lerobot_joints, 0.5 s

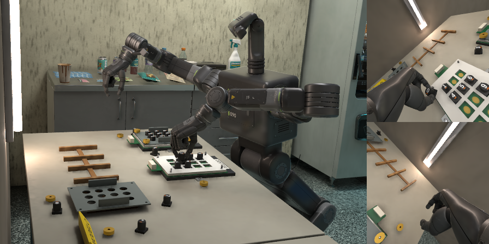R joints 143 80 -111 115 -94 78 -144, 450 -371 187, 0 0 -100, 100 0 0, 18, tips 15 24 124, 16 70 125, 6 44 74, -10 40 66, -22 39 60. L joints 125 55 -113 125 80 -49 49, 449 133 85, -5 -9 -99, -88 48 0, 7, tips 15 -32 124, 15 -62 125, 7 -45 63, -10 -42 56, -22 -41 51. Torso joints 208. Base. Camera 1280 1332 568, -55 -80 -25, -83 55 6
{"right_j1.pos": 142.8, "right_j2.pos": 79.7, "right_j3.pos": -110.6, "right_j4.pos": 115.2, "right_j5.pos": -93.7, "right_j6.pos": 78.2, "right_j7.pos": -144.5, "right_grip.pos": 19, "right_thumb_x.pos": 14.8, "right_thumb_y.pos": 23.8, "right_thumb_z.pos": 124.0, "right_index_x.pos": 15.6, "right_index_y.pos": 70.3, "right_index_z.pos": 125.4, "right_middle_x.pos": 6.1, "right_middle_y.pos": 43.6, "right_middle_z.pos": 74.1, "right_ring_x.pos": -10.0, "right_ring_y.pos": 39.9, "right_ring_z.pos": 66.0, "right_little_x.pos": -21.6, "right_little_y.pos": 38.7, "right_little_z.pos": 59.8, "left_j1.pos": 125.0, "left_j2.pos": 54.8, "left_j3.pos": -113.3, "left_j4.pos": 124.5, "left_j5.pos": 80.1, "left_j6.pos": -49.4, "left_j7.pos": 48.6, "left_grip.pos": 7, "left_thumb_x.pos": 15.2, "left_thumb_y.pos": -31.7, "left_thumb_z.pos": 123.7, "left_index_x.pos": 15.3, "left_index_y.pos": -62.3, "left_index_z.pos": 125.1, "left_middle_x.pos": 6.6, "left_middle_y.pos": -44.5, "left_middle_z.pos": 62.8, "left_ring_x.pos": -9.9, "left_ring_y.pos": -42.3, "left_ring_z.pos": 56.0, "left_little_x.pos": -21.6, "left_little_y.pos": -41.5, "left_little_z.pos": 50.9, "t1.pos": 207.7, "forward.pos": 0.0, "left.pos": 0.0, "turn_left.pos": 0.0}

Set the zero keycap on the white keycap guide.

{"right_j1.pos": 142.7, "right_j2.pos": 79.8, "right_j3.pos": -110.6, "right_j4.pos": 115.3, "right_j5.pos": -93.8, "right_j6.pos": 78.1, "right_j7.pos": -144.5, "right_grip.pos": 19, "right_thumb_x.pos": 14.9, "right_thumb_y.pos": 23.7, "right_thumb_z.pos": 124.0, "right_index_x.pos": 15.5, "right_index_y.pos": 70.0, "right_index_z.pos": 125.3, "right_middle_x.pos": 6.1, "right_middle_y.pos": 43.7, "right_middle_z.pos": 74.4, "right_ring_x.pos": -10.2, "right_ring_y.pos": 40.5, "right_ring_z.pos": 65.5, "right_little_x.pos": -21.4, "right_little_y.pos": 38.6, "right_little_z.pos": 59.9, "left_j1.pos": 127.1, "left_j2.pos": 36.7, "left_j3.pos": -110.0, "left_j4.pos": 138.6, "left_j5.pos": 66.3, "left_j6.pos": -79.4, "left_j7.pos": 122.1, "left_grip.pos": 0, "left_thumb_x.pos": 16.4, "left_thumb_y.pos": -44.2, "left_thumb_z.pos": 120.0, "left_index_x.pos": 17.0, "left_index_y.pos": -49.4, "left_index_z.pos": 121.1, "left_middle_x.pos": 6.5, "left_middle_y.pos": -44.6, "left_middle_z.pos": 62.8, "left_ring_x.pos": -10.0, "left_ring_y.pos": -41.9, "left_ring_z.pos": 56.3, "left_little_x.pos": -21.3, "left_little_y.pos": -41.5, "left_little_z.pos": 50.9, "t1.pos": 208.1, "forward.pos": -0.1, "left.pos": -0.1, "turn_left.pos": 0.0}
